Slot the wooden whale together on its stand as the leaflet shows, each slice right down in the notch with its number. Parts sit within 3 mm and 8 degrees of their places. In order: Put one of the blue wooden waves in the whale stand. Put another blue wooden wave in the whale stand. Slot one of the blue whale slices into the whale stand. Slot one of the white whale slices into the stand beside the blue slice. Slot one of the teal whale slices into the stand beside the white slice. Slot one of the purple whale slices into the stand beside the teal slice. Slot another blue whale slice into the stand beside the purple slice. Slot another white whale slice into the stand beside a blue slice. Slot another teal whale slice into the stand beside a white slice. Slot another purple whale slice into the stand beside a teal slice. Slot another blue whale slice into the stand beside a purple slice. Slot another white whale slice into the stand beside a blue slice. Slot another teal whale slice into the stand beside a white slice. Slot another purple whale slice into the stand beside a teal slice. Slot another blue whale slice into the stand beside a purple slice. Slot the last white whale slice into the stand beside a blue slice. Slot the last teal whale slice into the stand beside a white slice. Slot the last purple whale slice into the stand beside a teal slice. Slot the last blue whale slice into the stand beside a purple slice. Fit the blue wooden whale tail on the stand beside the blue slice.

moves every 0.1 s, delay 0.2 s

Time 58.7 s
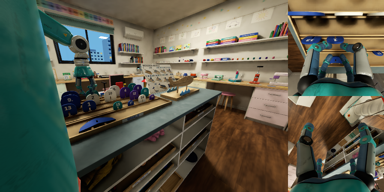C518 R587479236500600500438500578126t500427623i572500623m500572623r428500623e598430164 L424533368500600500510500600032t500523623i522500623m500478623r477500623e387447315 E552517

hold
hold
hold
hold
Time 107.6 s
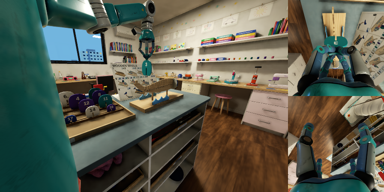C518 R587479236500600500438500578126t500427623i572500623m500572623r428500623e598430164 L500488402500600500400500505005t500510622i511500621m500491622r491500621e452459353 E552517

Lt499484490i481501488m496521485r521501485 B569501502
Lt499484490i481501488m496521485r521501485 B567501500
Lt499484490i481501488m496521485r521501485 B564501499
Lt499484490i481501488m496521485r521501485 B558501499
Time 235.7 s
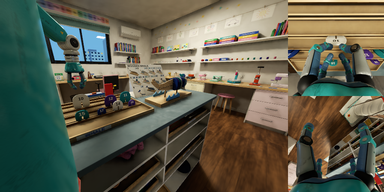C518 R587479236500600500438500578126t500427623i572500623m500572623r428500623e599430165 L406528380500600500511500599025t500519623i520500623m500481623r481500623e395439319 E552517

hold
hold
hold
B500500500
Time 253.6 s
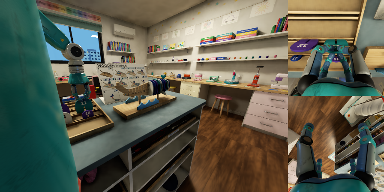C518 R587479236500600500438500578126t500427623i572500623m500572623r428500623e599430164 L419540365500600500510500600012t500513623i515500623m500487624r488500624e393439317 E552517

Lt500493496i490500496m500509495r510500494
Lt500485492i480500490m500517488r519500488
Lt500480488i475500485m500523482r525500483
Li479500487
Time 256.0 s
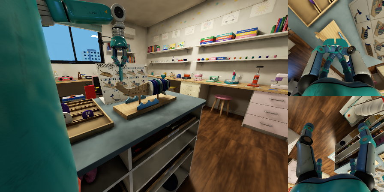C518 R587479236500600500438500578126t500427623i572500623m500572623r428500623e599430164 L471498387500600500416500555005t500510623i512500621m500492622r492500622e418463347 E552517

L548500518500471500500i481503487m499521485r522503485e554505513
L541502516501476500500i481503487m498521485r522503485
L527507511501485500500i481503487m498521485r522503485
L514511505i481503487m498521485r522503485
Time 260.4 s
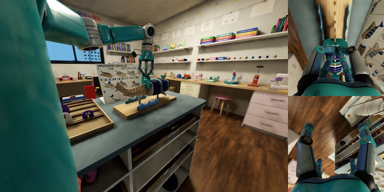C518 R587479236500600500438500578126t500427623i572500623m500572623r428500623e599430164 L499514398497600504400497504005t500510623i512500621m500492622r492500622e443474355 E552517

L499509499t499481487i482505489m497519488r522505485
L500515499t499481487i482505489m497519487r522505485
L500517499t499481487i483505489m496519487r522505485
L499515499t499481487i483505489m496519487r522505485
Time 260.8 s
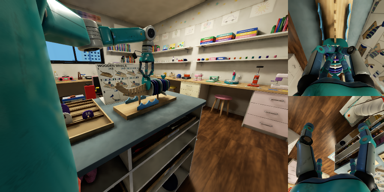C518 R587479236500600500438500578126t500427623i572500623m500572623r428500623e599430164 L499517398497600504400497504005t500510622i511500621m500492622r492500622e443475355 E552517

L499511499t499481487i483505490m496519488r522505486
Lt499481487i483505490m496519488r522505486
Lt499481487i483505490m496518488r522506486
Lt499481487i483505490m496518488r522506485
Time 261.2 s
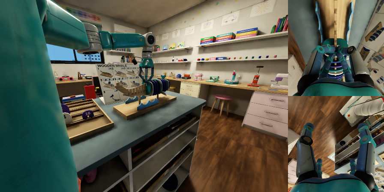C518 R587479236500600500438500578126t500427623i572500623m500572623r428500623e599430164 L499523398497600504400497504005t500510622i512500621m500492622r491500622e442477355 E552517

Lt499481487i483505490m496518488r522506485
Lt499490494i491503495m498510494r512503493
Lt500501500i499500500m500501500r501500500
Lt500501500i501500500m500499500r499500500
Lt500502500i502500500m500497500r497500500
Lt500503500i503500500m500496500r496500500
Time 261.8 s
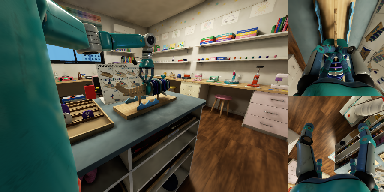C518 R587479236500600500438500578126t500427623i572500623m500572623r428500623e599430164 L499523398497600504400497504008t500512623i513500622m500491622r491500623e442477355 E552517

Lt500505499i507500500m500491500r491500499
Lt500506500i509500501m500490501r491500500
Lt500504500i506500501r494500500
Li501500501r496500501
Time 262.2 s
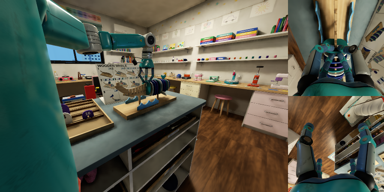C518 R587479236500600500438500578126t500427623i572500623m500572623r428500623e599430164 L499523398497600504400497504017t500516623i517500622m500486622r485500622e442477355 E552517

Li498500501m500494502
Lr496500501
Lm500494502r496500502
Lm500493503r496500502
L501498501r496500502
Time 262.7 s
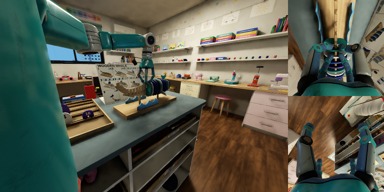C518 R587479236500600500438500578126t500427623i572500623m500572623r428500623e599430164 L499523398497600504400497504023t500519623i519500623m500483622r482500622e442477355 E552517

L499493500m500493503r496500502
L497483499
L486479495500506500500
L468484489500516500500m500502499r501500499
L454491483499525500500m500504499r502500499
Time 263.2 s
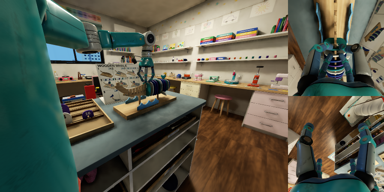C518 R587479236500600500438500578126t500427623i572500623m500572623r428500623e598430164 L498519397497600504400497505029t500519623i519500623m500477625r479500624e439475354 E552517

L447497481499531500500
L446502480498534500500m500503499
L445506479498534501500
L445510479499534501500
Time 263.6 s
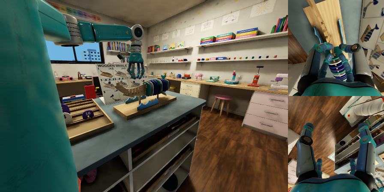C518 R587479236500600500438500578126t500427623i572500623m500572623r428500623e599430164 L479517390498600504410497542026t500519623i519500623m500480624r480500624e416467348 E552517

L446513479499535500500
L447514480498535500500
L448514481498535500500e482465466
L447515481499535500500
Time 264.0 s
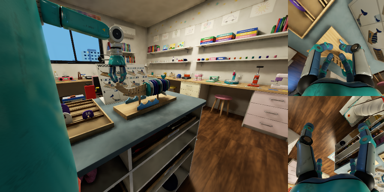C518 R587479236500600500438500578126t500427623i572500623m500572623r428500623e599430164 L456522381499600503442497581025t500519623i519500623m500481623r480500623e402449333 E552517

L448515481499534500500
L452513482499531500500
L460511485499526500500
L474507491500518500500
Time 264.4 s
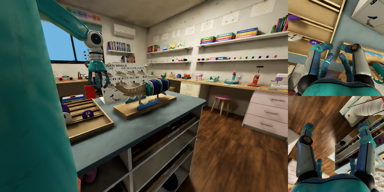C518 R587479236500600500438500578126t500427623i572500623m500572623r428500623e599430164 L433528373500600501488499599025t500519623i519500623m500481623r480500623e397438320 E552517

L488503496500509500500
hold
hold
hold
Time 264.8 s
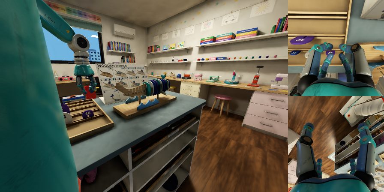C518 R587479236500600500438500578126t500427623i572500623m500572623r428500623e599430164 L424531370501600501510499599025t500519623i519500623m500481623r480500623e395437317 E552517

hold
B499500500
B491500500
B477500500
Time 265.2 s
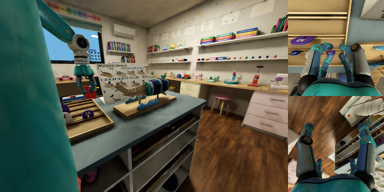C518 R587479236500600500438500578126t500427623i572500623m500572623r428500623e598430164 L424531370500600500510500599025t500519623i519500623m500481623r480500623e395437317 E552517

B463500500
B453500500
B449500500
B451500500
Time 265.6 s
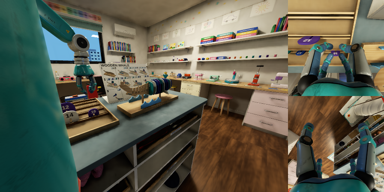C518 R587479236500600500438500578126t500427623i572500623m500572623r428500623e596430162 L424531370500600500510500599025t500519623i519500623m500481623r480500623e393437315 E552517

B460500500
B474500500
hold
hold
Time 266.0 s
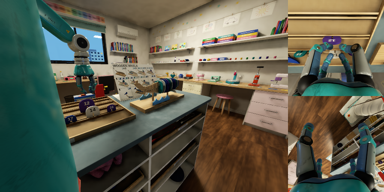C518 R587479236500600500438500578126t500427623i572500623m500572623r428500623e599430164 L424531370501600501510499599025t500519623i519500623m500481623r480500623e395437317 E552517

hold
hold
hold
hold
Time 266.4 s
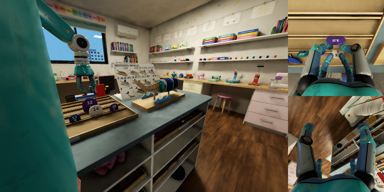C518 R587479236500600500438500578126t500427623i572500623m500572623r428500623e598430164 L424531370500600500510500599025t500519623i519500623m500481623r480500623e395437317 E552517

hold
hold
hold
hold
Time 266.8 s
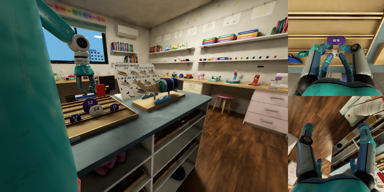C518 R587479236500600500438500578126t500427623i572500623m500572623r428500623e598430164 L424531370500600500510500599025t500519623i519500623m500481623r480500623e395437317 E552517

hold
hold
hold
L500506500
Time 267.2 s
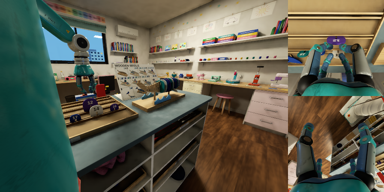C518 R587479236500600500438500578126t500427623i572500623m500572623r428500623e598430164 L424531370500600500510500599025t500519623i519500623m500481623r480500623e395437317 E552517

L500514501
L500519501
L501519501t500497500i497500500m500502500r503500500
L500516500500500500500t500496498i493500497m500507497r507500497
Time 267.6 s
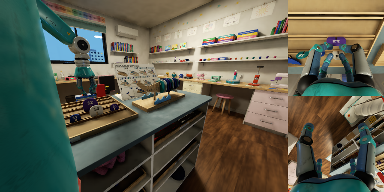C518 R587479236500600500438500578126t500427623i572500623m500572623r428500623e599430164 L424535370500600500510500599025t500519623i519500623m500481623r480500623e396439320 E552517

L500511499t500498500i498500500m500502500r503500500
L500505500t500496498i493500497m500506497r507500497
Lt500500501i502500501m500498501r499500501
Lt500501501i502500501m500498501r498500501
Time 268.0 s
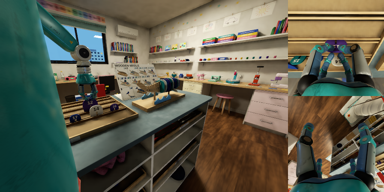C518 R587479236500600500438500578126t500427623i572500623m500572623r428500623e599430164 L425542370500600500510500599018t500516622i515500622m500485622r485500622e397441323 E552517

Lt500499502i499500502m500500502r501500502
Lt500496501i497500501m500503501r504500501
Lt500495500i495500500m500504500r505500500
Lt500494500i494500500m500505500r506500500
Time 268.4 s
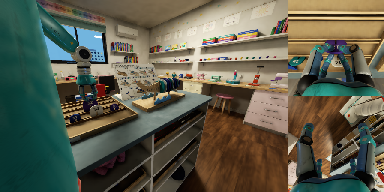C518 R587479236500600500438500578126t500427623i572500623m500572623r428500623e599430164 L424542370500600500510500599017t500515623i515500624m500484623r485500624e397441323 E552517

Lt500499500i494500500m500505500r502500500
Lt500496498i494500497m500505498r506500497
Lt500489493i485500490m500514491r516500490
Lt500483489i477500483m500523484r525500483
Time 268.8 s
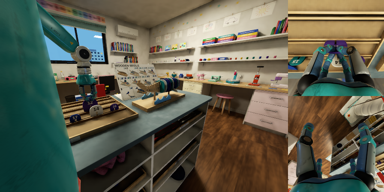C518 R587479236500600500438500578126t500427623i572500623m500572623r428500623e599430164 L424542370500600500510500599011t500512624i511500625m500488624r488500625e397441323 E552517

Lt500483489i476500482m500524483r526500482
Li477500483
Lr524500483
hold
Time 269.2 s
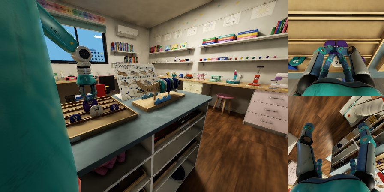C518 R587479236500600500438500578126t500427623i572500623m500572623r428500623e599430164 L424542370500600500510500599006t500509622i509500622m500490622r490500623e397441323 E552517

hold
L500488499
L502477500
L510466503500499500500
